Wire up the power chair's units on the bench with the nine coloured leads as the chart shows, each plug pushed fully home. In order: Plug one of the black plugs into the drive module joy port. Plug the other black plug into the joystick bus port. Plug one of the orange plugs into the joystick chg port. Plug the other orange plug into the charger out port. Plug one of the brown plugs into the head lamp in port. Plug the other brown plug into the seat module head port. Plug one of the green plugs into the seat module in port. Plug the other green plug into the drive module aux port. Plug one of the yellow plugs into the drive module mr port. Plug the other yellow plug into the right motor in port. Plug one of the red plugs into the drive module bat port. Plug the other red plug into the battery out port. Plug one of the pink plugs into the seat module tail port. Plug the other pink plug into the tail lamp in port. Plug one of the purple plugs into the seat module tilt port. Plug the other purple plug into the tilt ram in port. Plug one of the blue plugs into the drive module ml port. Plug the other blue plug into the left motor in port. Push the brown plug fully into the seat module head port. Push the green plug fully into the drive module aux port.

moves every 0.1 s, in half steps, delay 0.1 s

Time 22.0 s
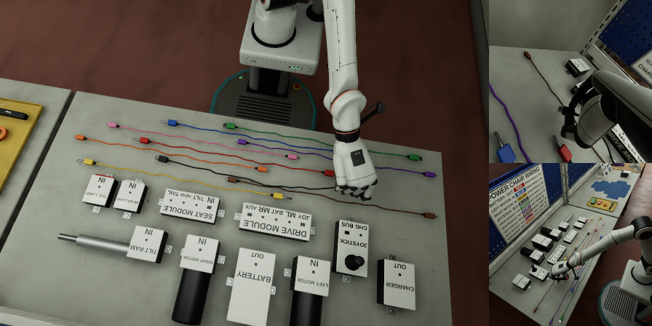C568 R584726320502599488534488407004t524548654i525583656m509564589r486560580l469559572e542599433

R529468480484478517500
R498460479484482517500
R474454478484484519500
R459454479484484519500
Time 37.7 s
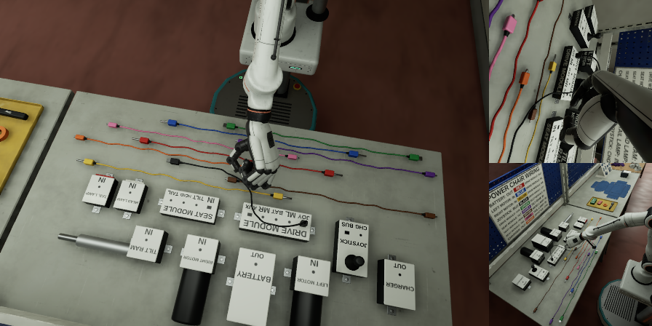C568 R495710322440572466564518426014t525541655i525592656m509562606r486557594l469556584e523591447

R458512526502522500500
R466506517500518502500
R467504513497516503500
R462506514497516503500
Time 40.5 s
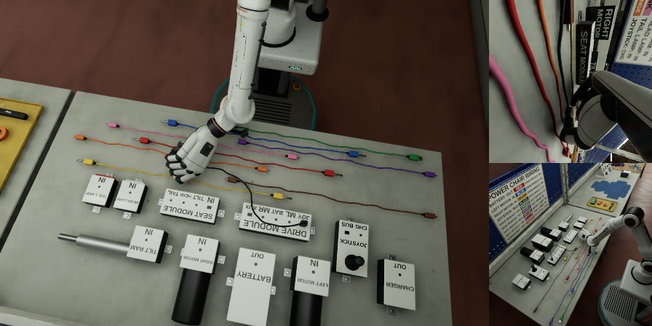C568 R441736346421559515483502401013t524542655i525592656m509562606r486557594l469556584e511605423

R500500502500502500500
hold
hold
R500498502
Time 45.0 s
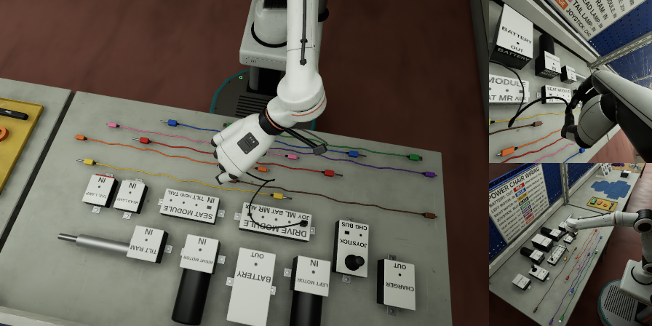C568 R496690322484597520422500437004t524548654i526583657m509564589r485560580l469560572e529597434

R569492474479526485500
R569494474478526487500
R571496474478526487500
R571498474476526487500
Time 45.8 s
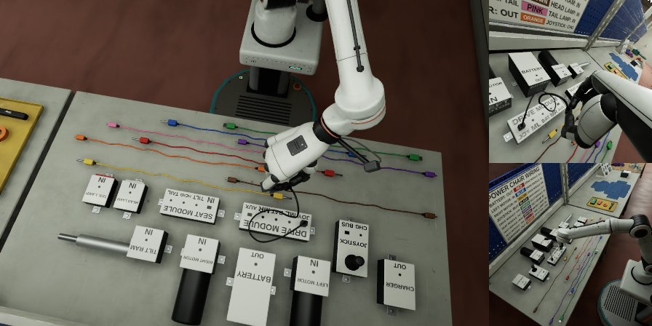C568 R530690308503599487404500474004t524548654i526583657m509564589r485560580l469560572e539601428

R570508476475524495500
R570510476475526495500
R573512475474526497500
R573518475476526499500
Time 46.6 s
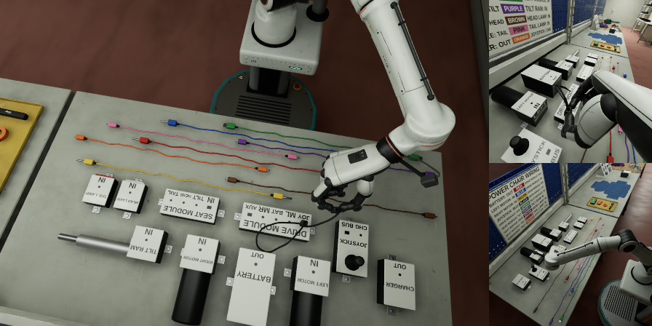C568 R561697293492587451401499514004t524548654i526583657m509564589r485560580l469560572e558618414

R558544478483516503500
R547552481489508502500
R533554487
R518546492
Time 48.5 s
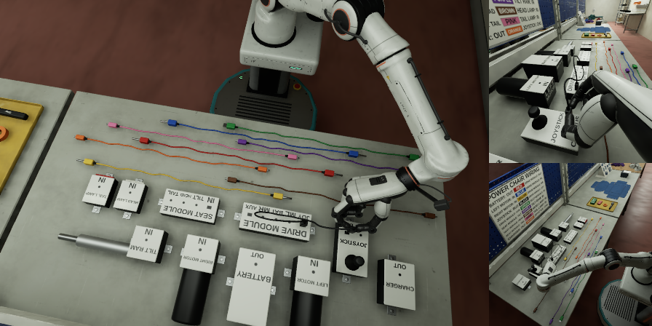C568 R574719285484582445403498525004t524548654i526583657m509564589r485560580l469560572e569640404

R497510503
R497512503
R498510502
R500508502
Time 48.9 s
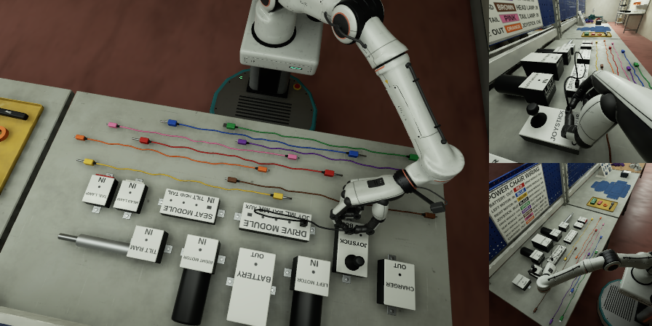C568 R574722285484581444403498525004t524548654i526583657m509564589r485560580l469560572e569641403

R498506502
R498504502
hold
hold
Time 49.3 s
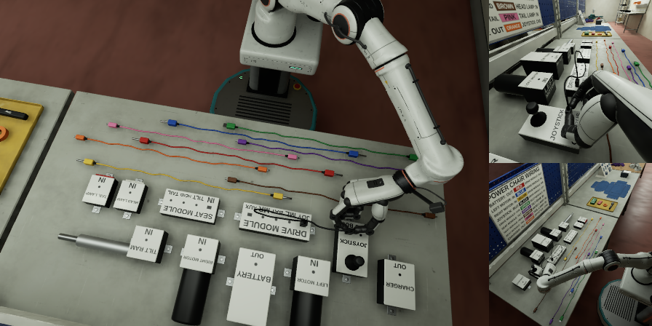C568 R574722286484581444403498525004t524548654i526583657m509564589r485560580l469560573e569641403

R498506502
R498510502
R498512502
R498512502
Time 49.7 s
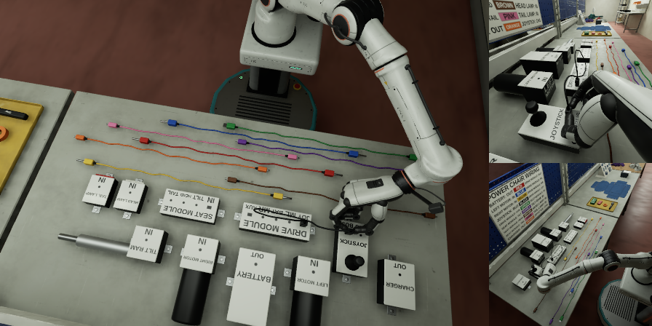C568 R574723286484581444403498525004t524548654i526583657m509564589r485560580l469560572e569642403

R498514502
R498516502
R498520502
R498522500
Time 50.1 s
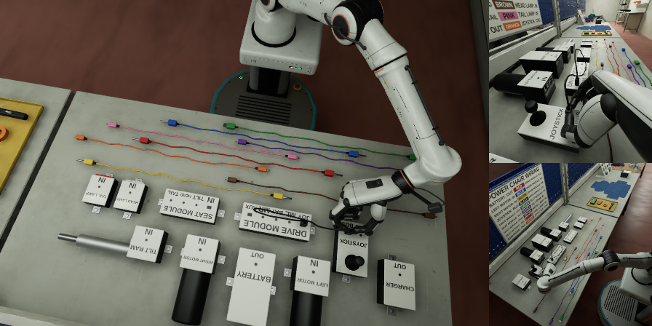C568 R574724286484581444403498525004t525548654i526583656m509564589r485560580l469560573e569643403

R498518500
R498520500
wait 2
R498508502t501509497i501491496
R498496502t499500500i500499500
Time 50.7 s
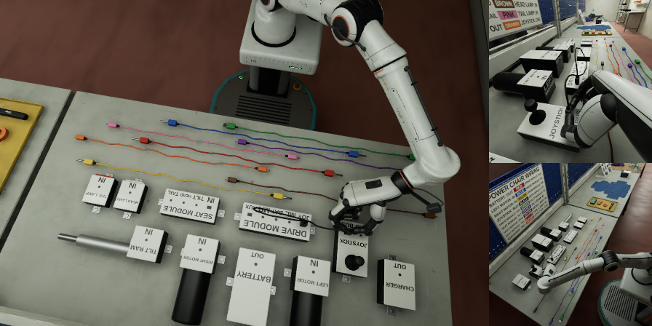C568 R574725286484581444403498525004t525548653i526583656m509564589r485560580l469560572e569643403

R496496501t500499500i500501500
Rt500498500i500502500
R498496502t501498500i500502500
Rt501497500i500503500
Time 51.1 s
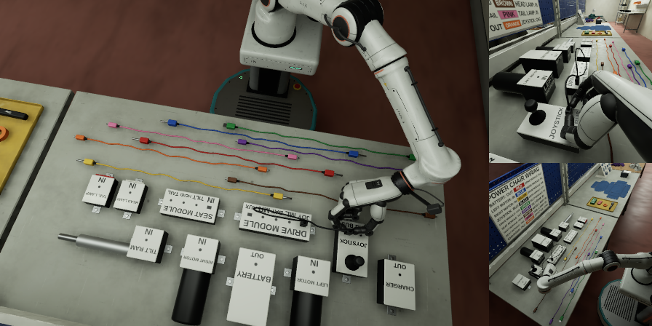C568 R574724285484581444403498525007t524546654i526585656m509564589r485560580l469560572e569642403

Rt500494501i499506500m500499506r500499502l501497503
Rt500496500m500498510r500498509l500498504
R500484508t500499500m500498511l501497508
R501468515500498500500t500501500m500500508r500499504l500499505
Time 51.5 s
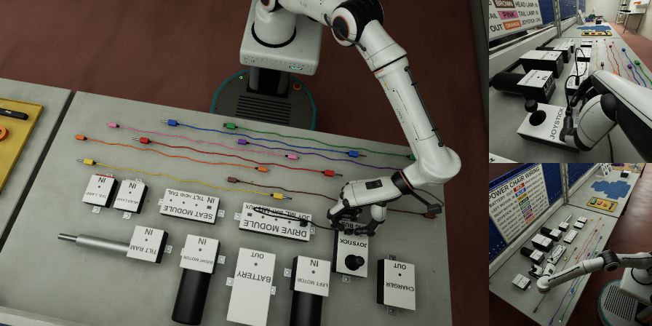C568 R574723286484581444403498525014t525541654i525591656m509561599r486558587l469557577e569641403

R502450521m500500506r500500503
R500442527500498498500r500500503l501500502
R497442532500498500500r500500503l501500502
R490446539502498500500r500500503l501500502
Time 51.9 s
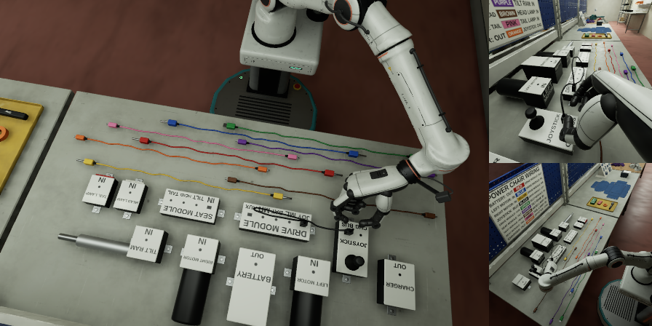C568 R574712291485581444403498523013t525542654i525591656m509561605r486558591l469556582e567630409

R477460542506492501500r500500503l500500502
R464470545508484502500r500499502l500500502
R457484548510478502500
R455492550510476502500l501499501
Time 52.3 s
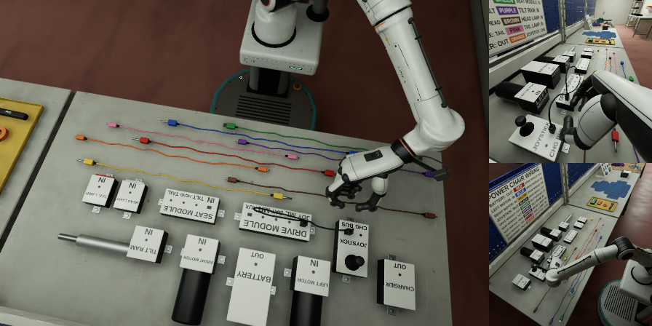C568 R568705301491584446401497511013t525542654i525591656m509561605r486557593l469556584e560614419

R451498549510474502500
R451502547508472500500
R451506547509472498500
R449506546507472497500
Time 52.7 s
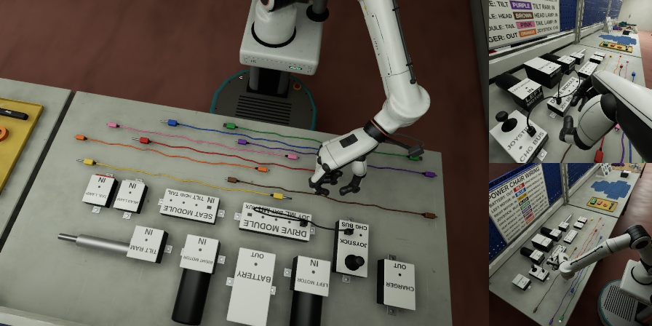C568 R558707311503587451401497489013t525542654i525591656m509561605r486557594l470555584e549601431

R449506546507472497500
R449508546507472497500
R450510545505470497500
R450510545505470497500
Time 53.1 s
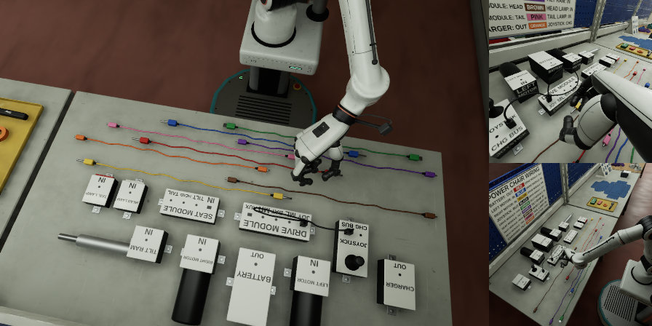C568 R548709321516588456406500466013t525542654i525591656m509561605r486557594l470555584e539593444

R450510545506470499500
R450512545506470499500
R450514545507472497500
R450516545509472498500
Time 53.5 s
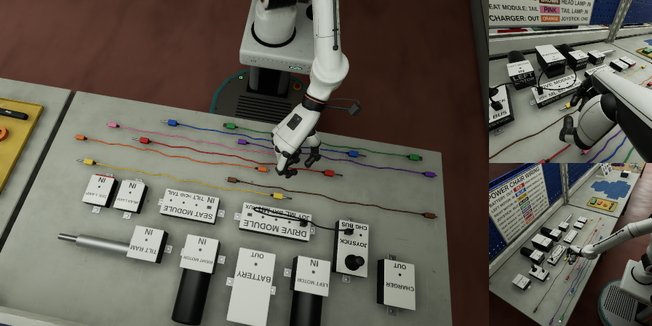C568 R538712331527590466416504445013t525542654i525591656m509561605r486557594l470555584e532589454

R450516545506470499500
R452518541506470499500
R462516535504476499500
R472510525502482498500
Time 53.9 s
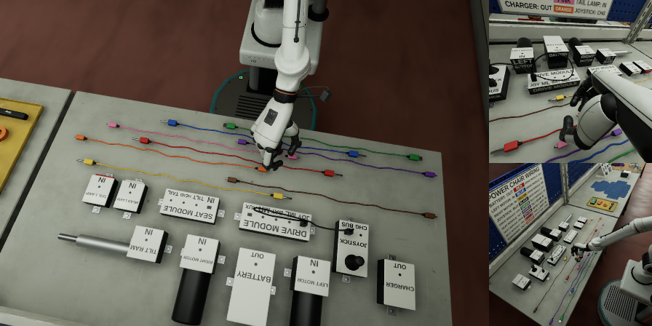C568 R529716340535591476431508429013t525542654i525591656m509561605r486557594l470555584e528588460

R477508520502486500500
R483504511500490500500
R492502507
hold
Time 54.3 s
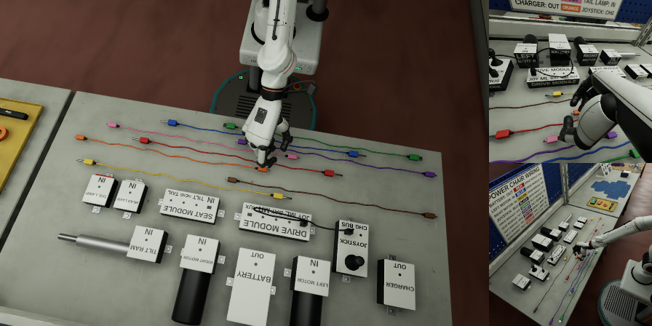C568 R526718343537590479436508423013t525542654i525591656m509561605r486557594l470555584e527588461

hold
R498498502500500500500
R491502512498494502500t500501500i500499500
R483506523495486503500
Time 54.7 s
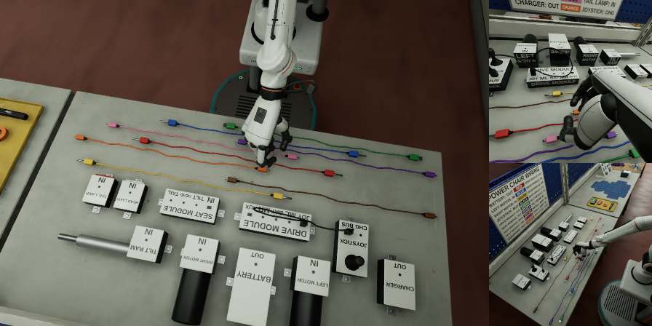C568 R525718344537591479438507422013t525542654i525591656m509561605r486557594l470555584e526588461

R471510533493478503500t500503499i500497499
R459514540496472501500t500507498i501493497m500500496r500501496l501501497
R456522542500470500500t500510497i501490496m500499495r500500496l501501496
R460528536500468502500t500498501i500501501m499500501r500500501l500500501
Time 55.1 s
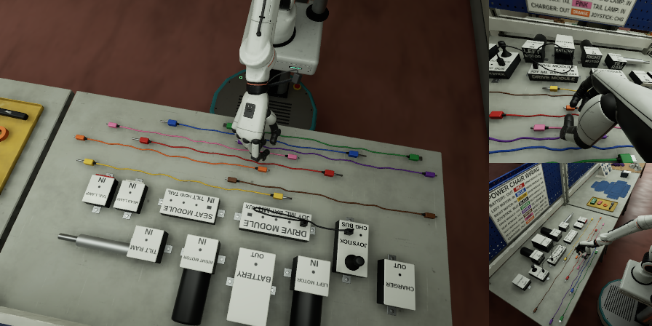C568 R518721352539590483454504411002t525549652i526584654m509561601r486557591l470556582e524588462

R466534527500468502500t499495502i499505503
R473540519500468502500m500500503
R483536511498472502500t500498501m500501502
R493528505496478501500
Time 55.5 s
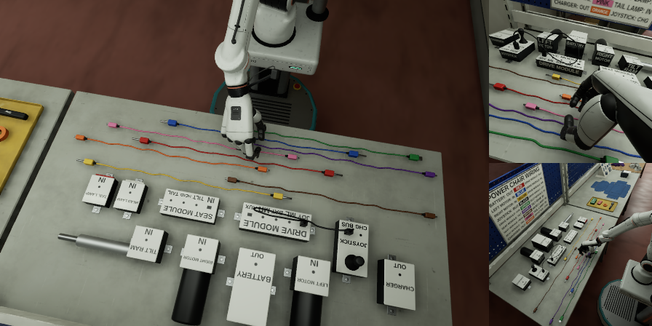C568 R512729357541591492477502403010t524544655i525589657m509561605r486557594l470555584e517590452

R498514502498488502500
hold
R500498500
hold
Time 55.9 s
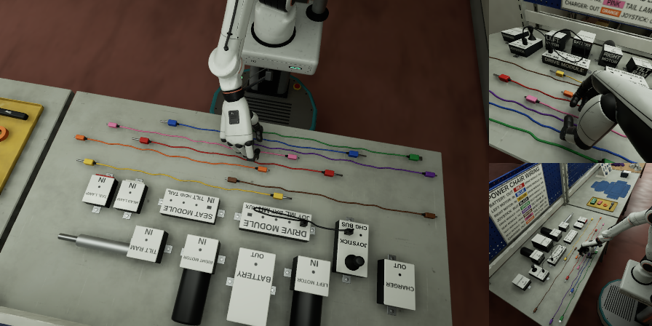C568 R512731357541591493482501402010t525544655i525590657m509562605r486557594l470555585e515591450

hold
hold
hold
R502500500
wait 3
R502498490
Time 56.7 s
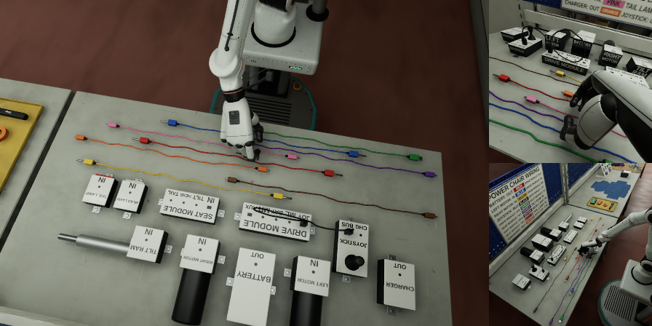C568 R512731356541591493482501402010t525544655i525590657m509562605r486557594l470555585e515591449

R503498474498500500500
R504498460
R504496452
R506496450
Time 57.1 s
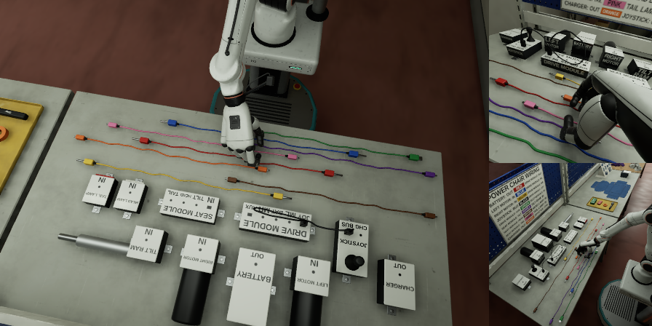C568 R513731350541591493482500402010t525544655i525590657m509562605r486557594l470555585e514593444

R504498452
R504508460
R502518470498500500500
R501522486
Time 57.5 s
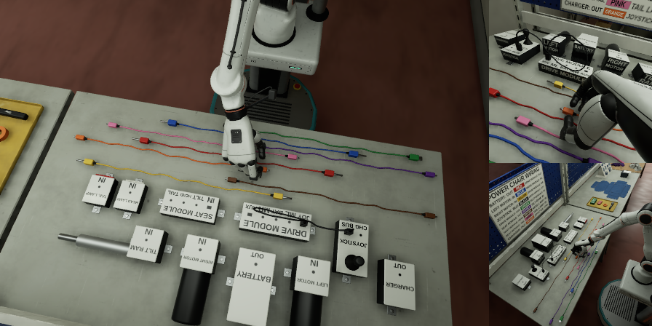C568 R514733340541591493483501402010t525544655i525590657m509562605r486557594l470555585e513596437

R500520498
R500510502
hold
R500498502
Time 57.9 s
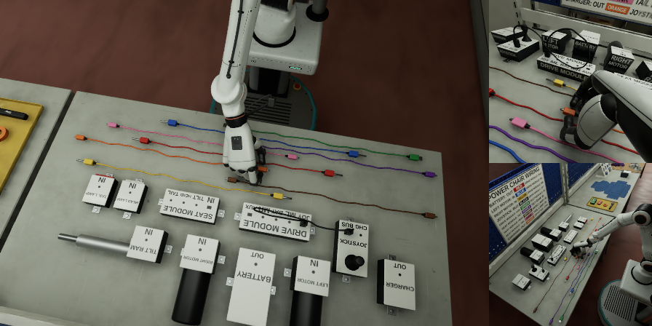C568 R514736338541591493482500402010t525544655i525590657m509562605r486557594l470555585e512598435

hold
Rt500504500i500497500
Rt500503499i500498499m500500499
Rt500507497i501494497m500500497r500501497l501501498
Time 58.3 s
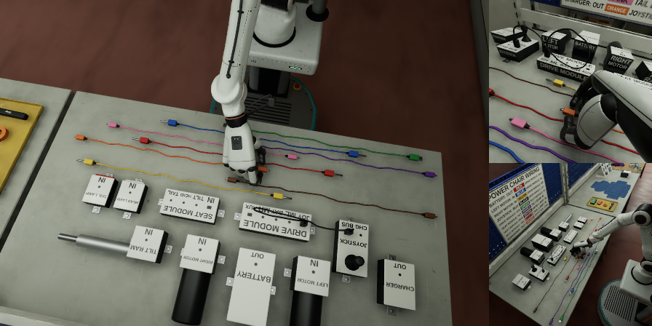C568 R514736338541591493482500402008t525546655i525588657m509562605r486557594l470555585e512598435

Rt500500499i500498499m500500501r500501500l501500500
Rt501504498i501495498m500500499r500500498l500500498
Rt501507498i501492497m500500496r500500496l500500496
Rt500499501i500500501m500500501r500500501l500500501
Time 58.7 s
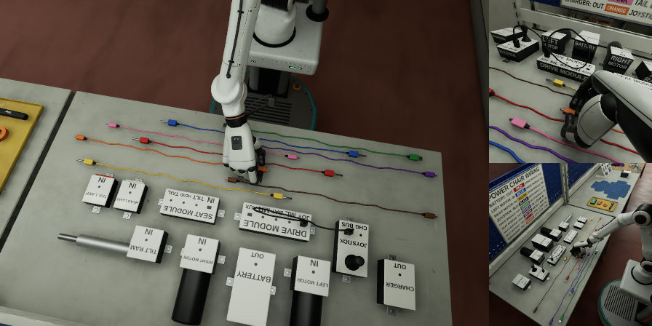C568 R514736338541591493482500402002t525550653i526584655m509561604r486557592l470556583e512598435

Rt500498501i500501501m500500502r500500502l501500502
Rt499500500i500499500m500501497r500501498l501501498
Rt500501500i500498500m500500495r500500496l501501496
Rt499498501i499502501m500500503r500500502l500499502
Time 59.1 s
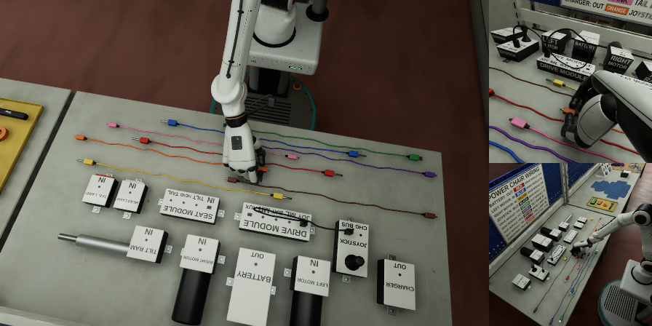C568 R514736338541591493482500402002t525550653i526583655m509562601r486558590l470556581e512598435

R500502502m500499505r500500503l500498504
Rt499498502m500500503r500500503l500500503
Rt500499501m500501501r500500501l500500501
Rt500502500i500499500
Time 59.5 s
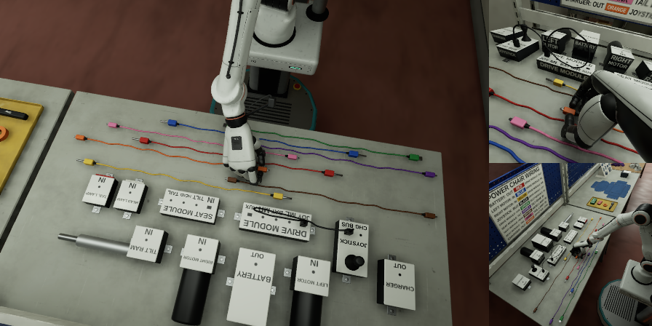C568 R514737338541591493482500402005t524548655i525586656m509561604r486557593l470555584e512598435

Rt500506500i500495500
Rt500505500
Rt500499500i500495500
Rt501504498i501495498r500500499l501501499
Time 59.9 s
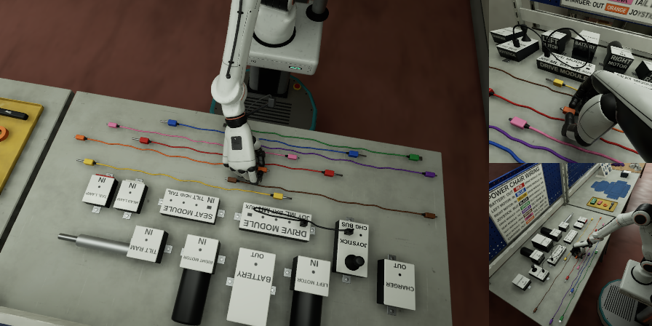C568 R514737338541591493482500402001t524550655i525583657m509562605r486557593l469555584e512598435

Rt501511495i502489494m500500496r500500496l501501497
Rt502518492i503484491l501501496
Rt502517492i503484491m500500495r500500496l501501496
Rm500500495r500500496l501501496
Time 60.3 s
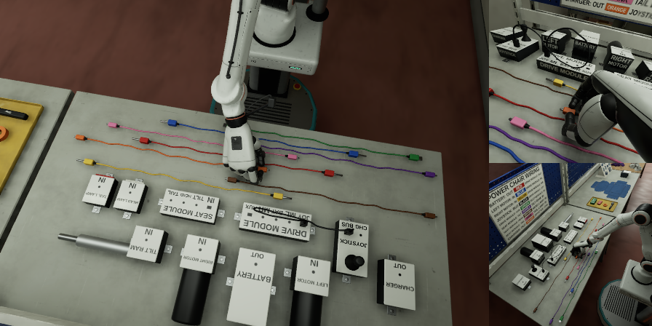C568 R514737338541591493482500402000t524551654i526582657m509562601r486557589l470556580e512598435

Rr500500496
Rm500500496r500501496l500501497
Rt502517492m500500496r500501496l500501497
R507486514
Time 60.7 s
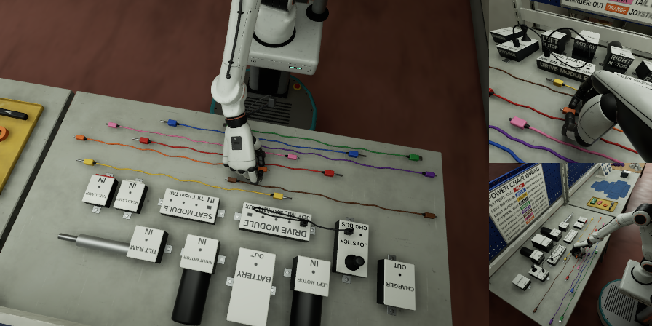C568 R514737338541591493482500402000t524552654i526582657m509562595r486558584l470558576e512598435

R518470530498498500500m500500496r499501496l500501497
R546458534496494507500
R576454526497490516500m500501497r499501497l500501498
R600462509500488520500m500502498r500502498
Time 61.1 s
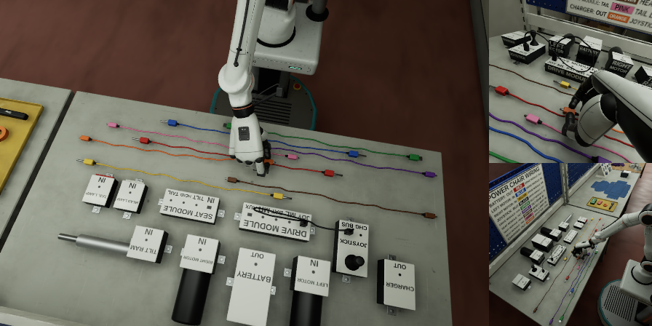C568 R523729344536593492486497401000t524552654i526582657m509562591r486559580l469559573e519592446

R608472492501490523500
R607484480501492525500
R608488472501496525500
R607490469503498525500
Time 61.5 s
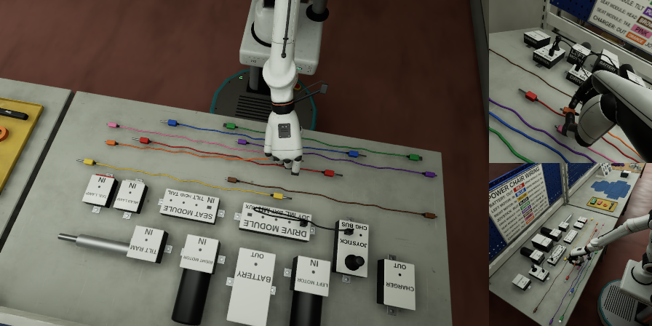C568 R546725340518598495492496400000t524552654i526582657m509564589r486560579l469559573e529590449

R605492469502496527500
R606492465502496527500
R606494463502496527500
R606494465500496527500
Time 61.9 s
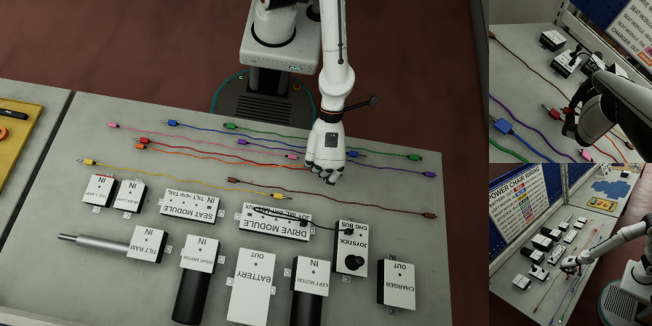C568 R568725333497600498495498400000t524552654i526582657m509564589r486560579l469559573e540594442

R605494467501498525500
R607494469500496527500
R606496471500496527500
R608496474499496526500
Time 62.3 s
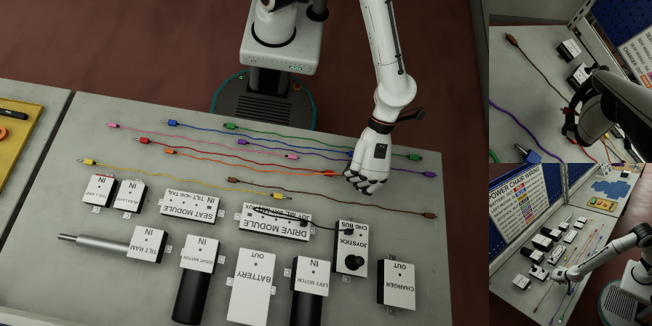C568 R591724325476597500498500400000t524552654i526582657m509564589r486560579l469559573e555603432

R607498478499494526500
R606498482498490528500
R606500484497488526500
R608498484495484523500
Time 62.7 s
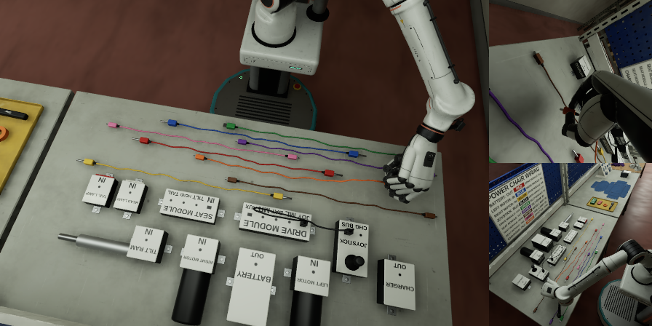C568 R614724320456590498504500400000t524552654i526582657m509564589r486560579l469559573e573618424

R605498486493480523500
R578480480491482523500
R539456469491486525500
R492434461491490525500
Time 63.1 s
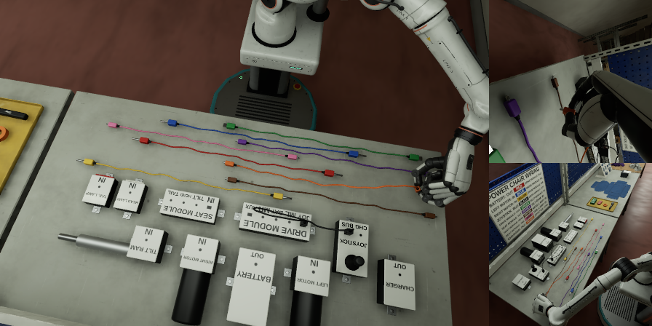C568 R630719314441579488517497401000t524552654i526582657m509564589r486560579l469559573e586633422

R455426462493492525500
R435426462495494525500
R428430462494494527500
R425436459492494527500
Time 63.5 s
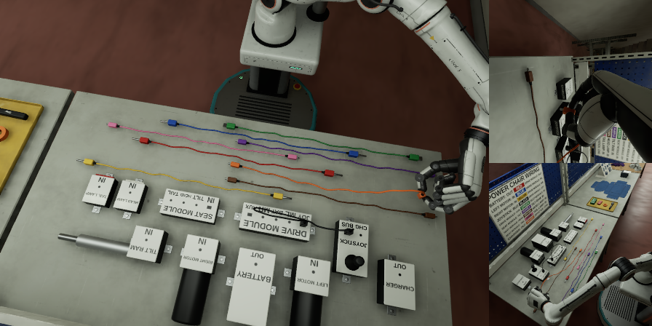C568 R617703305427566481523497403000t524552654i526582657m509564589r486560579l469559573e582631420

R423442459490494527500
R420454454489496524500
R417466450487498522500
R413484447488502518500
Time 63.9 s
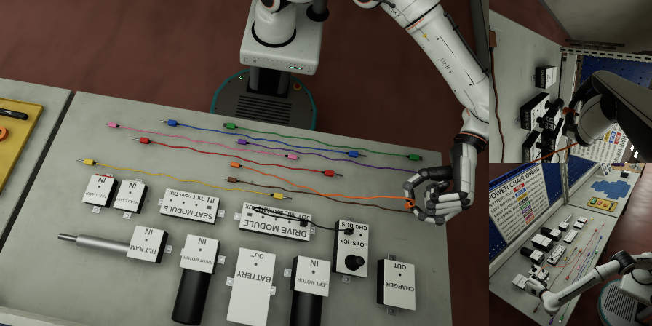C568 R599692294417550474527495404000t524552654i526582657m509564589r486560579l469559573e576627418

R414500445487506514500
R432532455492506509500
R455562470501506506500
R480566488505502507500
